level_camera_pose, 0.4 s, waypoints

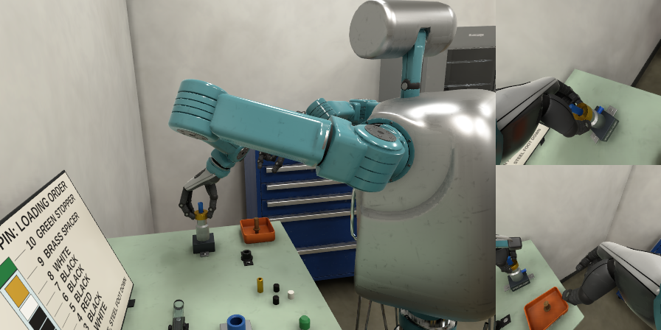R 47 299 1053, -43 83 -35, -63 0 78, 32, tips 15 14 125, 15 79 126, 6 43 74. L -144 388 922, 0 100 -1, 99 -1 -17, 30, tips 15 -25 124, 21 -71 125, 4 -68 124. Base. Camera 493, -1 27 96, 100 4 0
R512575513457583465437500578032t500500500i500500500m500500500 L464597480500600499599499483030t500500500i500500500m500500500 B500500500

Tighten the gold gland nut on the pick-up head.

R512575513457584465437500578032 L464597481500600499556499417015t501482495i499513497m501504499
